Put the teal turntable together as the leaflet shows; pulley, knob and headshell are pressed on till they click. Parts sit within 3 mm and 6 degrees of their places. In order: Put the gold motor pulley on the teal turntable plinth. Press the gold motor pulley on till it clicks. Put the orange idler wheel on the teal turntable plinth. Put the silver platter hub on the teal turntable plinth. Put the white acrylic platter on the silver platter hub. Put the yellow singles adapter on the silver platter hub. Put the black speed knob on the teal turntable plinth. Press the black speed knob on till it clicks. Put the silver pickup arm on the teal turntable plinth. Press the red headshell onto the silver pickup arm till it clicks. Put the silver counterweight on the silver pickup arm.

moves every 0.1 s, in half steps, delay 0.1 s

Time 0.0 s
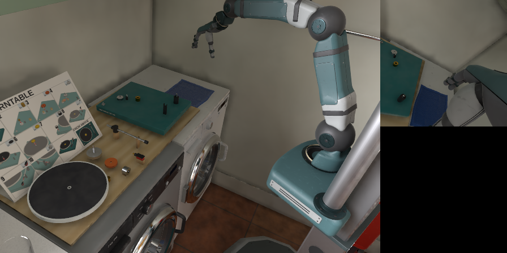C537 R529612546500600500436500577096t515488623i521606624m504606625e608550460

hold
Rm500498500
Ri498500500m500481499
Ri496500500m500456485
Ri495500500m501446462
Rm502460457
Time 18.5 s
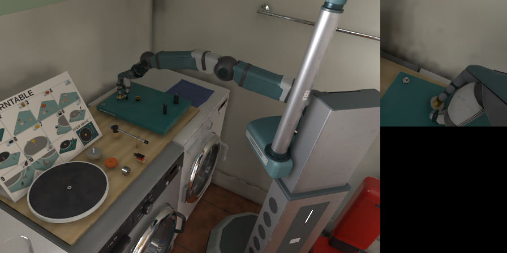C537 R439677550484597483425499566014t515527624i515568626m506543574e551613508

Ri501497499
Ri501495499
R502496500t500496500i501499499
R501486496t500485500i500513499
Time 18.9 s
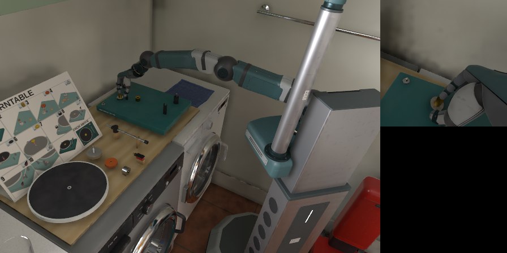C537 R439677550484597482425500566014t515527624i515569626m506543574e551613508

R502474489t500476500i500523500
R506468466497500503500
R514466435495500505500
R520472399494498508500
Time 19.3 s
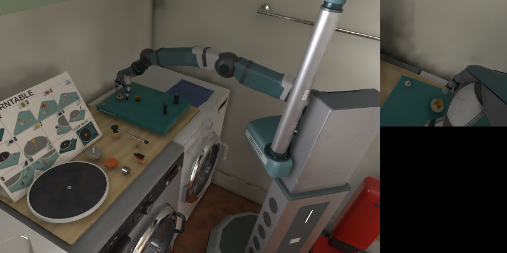C537 R439672547483597481425500567045t515507625i515589626m506543574e552607506

R523482376492496510500
R524492365491498512500
R526500363489498513500
R526506361486498511500
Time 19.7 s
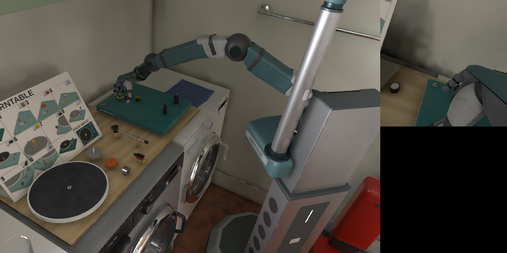C537 R443668524476594476425497566050t515502624i515591626m506543574e557585496

R526512361484498512500
R524516361482498512500
R522520362482498512500
R519524360482496510500
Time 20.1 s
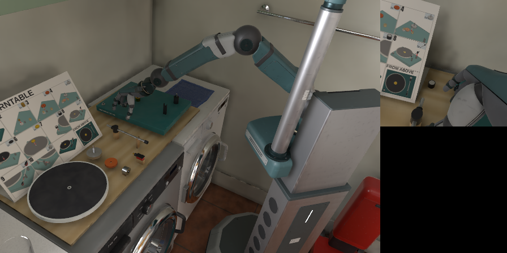C537 R448670496468589467424497565050t515502624i515591626m506543574e560576485

R520530362484494510500
R515538369485492507500
R514546380487492505500
R506546408491492504500
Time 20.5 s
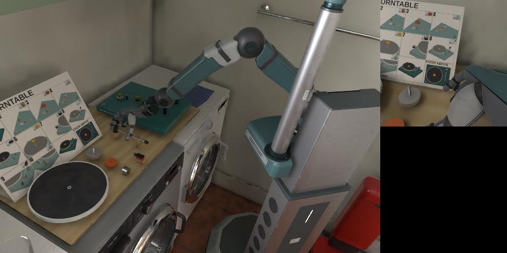C537 R451675469463582456422499562050t515502624i515591626m506543574e560575475

R503542440495496503500
R500526471497498503500
R499512488
hold
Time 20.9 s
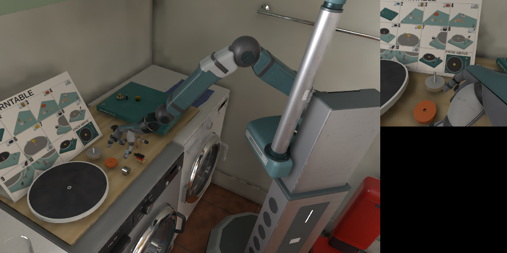C537 R452683455463579450420500559050t515502624i515591626m506543574e556580470

hold
R494514491500498500500t500504500i500498500
R486528483t500506500i500491500
R481538478500496498500i500496500
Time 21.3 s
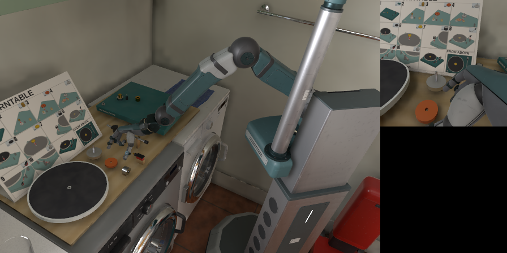C537 R452685454463578450419500559049t515503624i515591626m506543574e556581469

R483536479t500505500i500496500
R488528482500496500500t500506500i500496500
R491518488t502524497i502476497m500500498
Rt500508500i500492500m500500499
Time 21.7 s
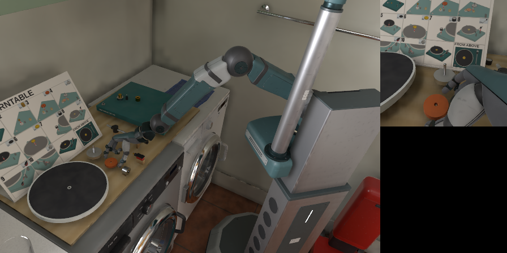C537 R448692450465579449418500557039t515510624i515584626m506543574e552588467

R500502498t499495500i499505500m500500501
Rt499492501i499508500
R500502500t500493500i500507499m500500501
Rt500505500i500496500
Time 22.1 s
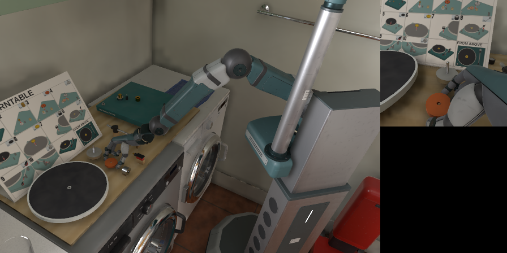C537 R448693449465579449418500557034t515513624i515581626m506543574e551589467

Rt500506500i500489500
Rt500506500
Rt500504500i500499500
Rt500499500i500499500
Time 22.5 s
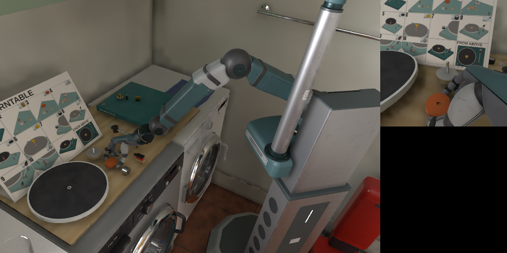C537 R447693449465579449418500557029t515516624i515576626m506543574e551589467

Rt501505499i501493499m500500499
Rt501511498i502486498m500500497
Rt501515498i502483497
Rt501514498m500500497
Rt501515497i501483496m500500497
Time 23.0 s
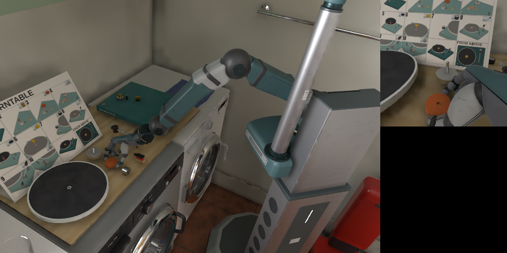C537 R447693449465579449418500557026t515518624i516575625m506543572e551589467

Rm500500497
Rm500500497
R502496500
R501480504m500500497
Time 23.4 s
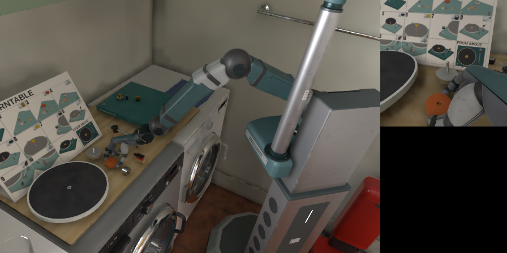C537 R447693449465579449418500557026t515518624i514575625m506543568e551589467

R501460512500502500500
R501440539500506500500m500500497
R500432570500510500500
R497436601500516500500
